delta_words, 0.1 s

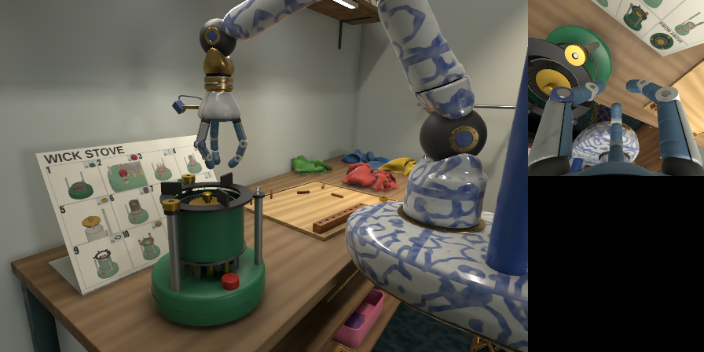R -96 150 706, -1 100 -1, 62 1 78, 36, tips 0 -26 146, 23 12 146, -22 14 146. Base. Camera 394, 0 25 97, 100 -1 0

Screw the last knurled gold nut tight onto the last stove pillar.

R right 42 down 10 away 33 ccw 9 open 1t500500500i501501500m500500500 B500500500
